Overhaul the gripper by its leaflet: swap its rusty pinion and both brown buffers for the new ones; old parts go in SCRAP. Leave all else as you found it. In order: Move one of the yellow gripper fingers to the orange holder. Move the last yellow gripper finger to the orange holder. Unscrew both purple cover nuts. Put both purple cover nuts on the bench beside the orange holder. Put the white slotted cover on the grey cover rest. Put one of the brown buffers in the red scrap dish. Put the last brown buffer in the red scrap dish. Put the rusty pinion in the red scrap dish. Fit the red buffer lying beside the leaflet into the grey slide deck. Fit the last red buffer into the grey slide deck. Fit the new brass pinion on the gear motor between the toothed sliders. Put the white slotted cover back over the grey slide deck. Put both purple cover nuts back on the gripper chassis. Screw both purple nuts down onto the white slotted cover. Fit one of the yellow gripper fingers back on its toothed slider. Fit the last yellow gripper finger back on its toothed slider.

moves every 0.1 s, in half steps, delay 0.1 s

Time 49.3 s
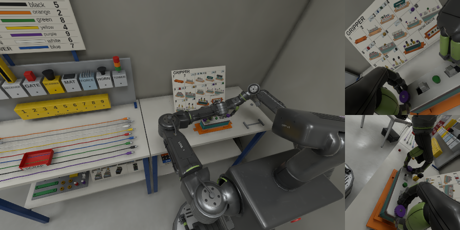C546 R608678427500600499400500493026t515526625i524567625m506566625r490540557l478540552e679645380 L566678416499600500524500403025t514475624i524434625m505436625r490459557l478460552e507628355

R500498498502594500500t500499500i500499500r500500502l501500502 L498498498500594500500e442496469
R500498498502588500500i500500501m500501500r500501504l501500503 L498498500500590500500t500499500
R498496498502584500500i500501500r500500505e506518489 L498496500500586498500i500499500m500498500r500500502l501500501e474498484
R498496498500582500500r500499504e482544495 L498496498500580498500r500500504l500500503
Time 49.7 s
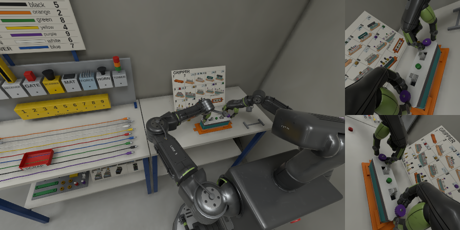C546 R608678427500600499418500558026t515526625i524567626m506567625r490541560l479539555e690645374 L566678416498600500456499410025t514475624i524434625m505435625r490460557l478460552e495627349

R498498498500580500500t500501500r500498503l500500502e467550503 L498498500500578498500r500501503l500501503
R498498498500578498500t500507499i500496500m500495500r500500504l500500504 L498500498500578498500t501496500i500504500m501504500r500500507l500501507
R499498496500580498500 L500498498500580500500
R499498496500584498500t500503500i500496500m500495500 L500498498500584500500t501496500i500504500l501500504e549538523
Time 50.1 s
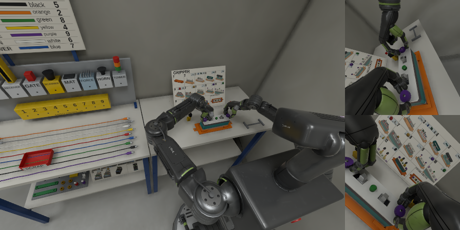C546 R608678427499600499458500591025t515527625i524566625m506567625r490539564l479539557e685653374 L566678416499600501418500443025t514474624i524433625m506434625r491460561l478461556e495630349

R499498496500572498500i499500500m500499500 L501498496500572500500t500499500i500501500m500499500
R499498496500540498500t501507498i499498499m500497498r500500499 L499500496500540500500t500493498i499502499m500501499r500500499l501500499
R499498496498498498500t502512497i499496499m500495498r500500497l500500497 L498498498500498500500t500488497i499504499m500503499r500500497l500500497
R500498498498454498500t502514496i499494498m500493497l501500497 L498498498502452500500t500487496m500505498l501500497
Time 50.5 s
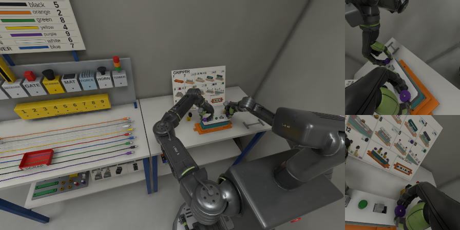C546 R608678427499600500504500600021t514529625i524565625m506565625r490540566l479539559e676655378 L566678416499600500401500487021t516472624i523436625m506436625r491460565l479461559e503635353

R500498498498424500500r500500497 L498496498502424500500i500505499m500506498r500500497
R500498498500416502500i499494498r500500497l501501498 L500496498502416500500t501488497i499506498r499500497l501500498e457468478
R498498498500418502500l500500498 L500496500502418498500l500500498
R498498498500418502500r500500497l500500498e528480490 L500496500500420498500r500500497l500500498
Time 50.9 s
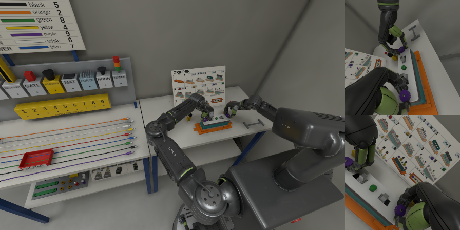C546 R608678426500600499453501588019t516530624i523564625m506564625r491540562l479540556e684653374 L566678416498600501422499438019t514471624i524437625m507437625r490460561l479461556e495632349

R498498500500418502500t499512497r500500497l500500498 L500496500500420498500i499505499r500499497l500500498
R498498498500418502500 L500496498500418498500
R498498498500414502500r499501497l500501498 L500496498500414498500r500499498l500499498
R498498498500406502500 L500496500500406500500
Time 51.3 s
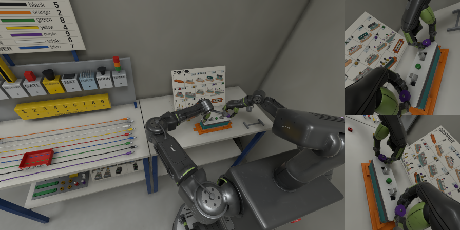C546 R608678427500600499411500545020t516529624i523564625m506564625r491540559l479540553e688650373 L566678416500600500471500404019t513472624i524437625m507437625r490459558l479461553e495627349

R498498498500400502500 L500496500502398500500e567490536
R496498497500394502500t499513496r500501499l500501499 L500496500502392500500t504487497r499499499l500499499
R497496495500400502500t499509498i500496500m500496499e427476546 L498496498500400500500t503491498i500503499m499504499r500499499
R497496495500438500500t500503500i500499500m500499500 L498496498500438500500t501497500i500501500m500501500r500500499
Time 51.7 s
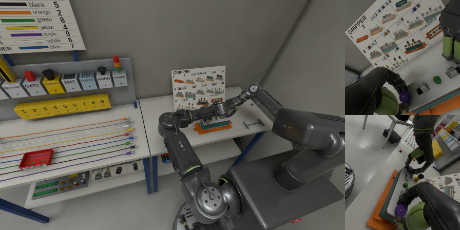C546 R608678427499600499404499472020t515529624i523564625m506563625r490541557l478541552e677649380 L566678416500600501544501410019t513472624i523438625m507437625r490458557l478459552e507625356

Rt500499500i500502500m500502500r500499500l500499501 Lt500501500i500498500m500499500r500501501l500501501
Rt500498500i500503500m500503500 Lt501502500i500497500m501497500
Ri500503500 Li500497500r500500501
Ri500501500
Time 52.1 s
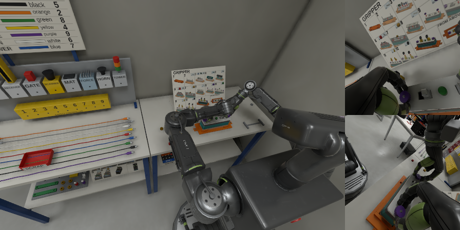C546 R608678427499600499411499455025t515526625i524566625m506566625r490540557l478541552e671646384 L566678416500600502559502419024t513474624i524436625m507435625r490459558l478460553e514626358

Ri500499500
R500498498500512500500 L499498496498510500500
R500500500502552500500 L499498496498550500500e459492488
R500500500502590498500 L499498496498588502500i500499500m500499500r500500502l501500502
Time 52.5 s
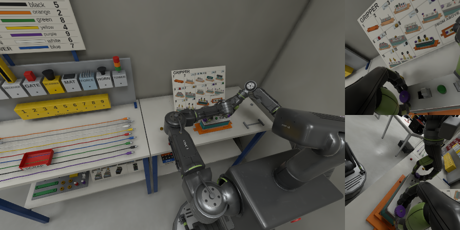C546 R608678427500600499407499463025t515526625i524566625m506566625r490540557l478541552e672647384 L566678416500600500553500415025t513475624i524435625m507434625r490459558l478460553e514626358

R500496498500604498500 L499496496500604500500t501499500
R500496498500604500500 L497498495500604500500i500499500e432504468
R498498498502596500500 L496500497500596500500i500499500m499499500r500501504l500500502e447496472
R498498498502586500500e517518480 L498498500500588498500t501500500r500501505
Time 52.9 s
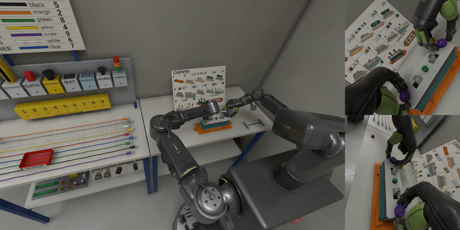C546 R608678427500600499407500537025t515526625i524566625m506566625r490540557l478541552e686648375 L566678415498600500481499402025t514474624i524434625m507433625r490459560l479460555e499625351

R498496498502582500500t500499500r500500501e489544490 L498498500500584498500
R499500496500582500500i500501500m500501500r500500502l501500502e472556496 L498500498498580498500l500500502
R498498498500580500500 L498498498498578498500r500500502
R498496498500578498500t500507500i500495500m500495500r500500508l501498507 L498498498500578498500t500495500i500504500m500505500l500501503
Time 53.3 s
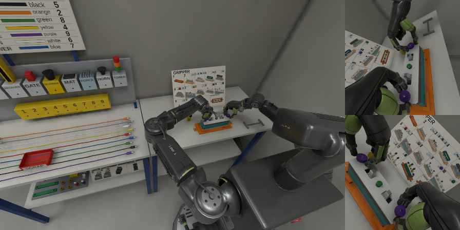C546 R608678427499600500445500584026t515525625i524566625m506567625r490540558l478541553e686655373 L566678416499600500428499431026t515474624i524433625m506432625r490460565l478460557e494627348

R499496496500582498500i500495500m500495500 L498498498500582500500e538548518
R499498496498584498500t500504500i500495500m500495500 L498498498500584500500t500499500i500504500e559556525
R499498496498560498500t501505498i499498499m500499499 L501500496500560498500t500499500i500501500m500500499
Rt502509497i499496498m500496498r500500499l500501499 Lt500493498i499502499m500502499r500500499l501500499
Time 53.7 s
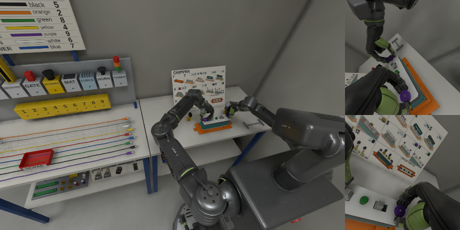C546 R608678427498600499501501600022t514527625i524564626m507564626r490540566l479539560e676659377 L566678416500600500401500483022t515473625i524436625m506436625r490460566l478461559e501636352

R499498496498476498500t503515496i499494498m499494497r500500497l501500497 L499498496502478502500t501487497i499503499m500504499r500500497l501500497
R498498498500436500500t503516496i499493498 L498498498502436502500t501485496i499505499m500505499
R498498498500416500500r500500497l501500497 L498498498500416500500m500505498r500500497
R498498498500414502500m500494498r500500497 L500496498500414498500i499506499m500506498r500500497l501499498e464478483
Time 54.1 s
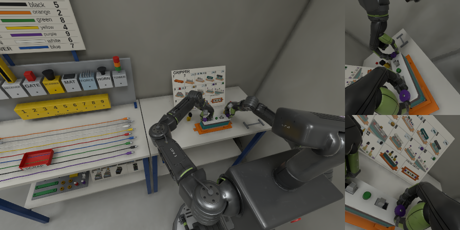C546 R608678427499600499476501597020t515529625i524564625m506563625r490540563l479539557e678658376 L566678416499600500409499458020t514471624i523436625m506436625r491460563l479461557e499637351

R498498500500418502500l500500497 L500496498502418498500i499506498l501499498e477464491
R498498500500420502500r500500497l500500498 L500496498502420500500r500500497l500499498
R498498498500418502500e510482501 L500496498500416500500
R498498498500414502500t501515496r500501497l500501498 L500496500500414498500t503487497r499500497l500500498
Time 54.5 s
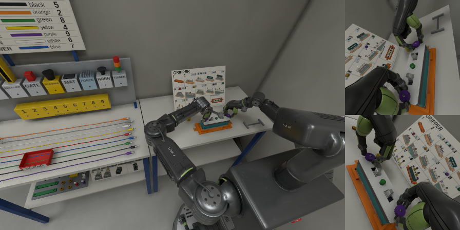C546 R608678427499600499424500565020t515529625i524564625m506563625r490540560l479539554e686655373 L566678415499600500450499414019t514471624i523437625m506436625r491460560l479460554e494631348

R498498498500406502500 L500496498500406498500e545488527
R496498497500398502500 L498496498500398500500t504487497r500499498l500499498
R497498495500392502500i499492498r499501499l500501499 L498496500500392500500
R497498495502392502500t500513497i499493499m500496499e426476548 L498496498500392500500t503489497i499504499m500505498r500499499e592500538
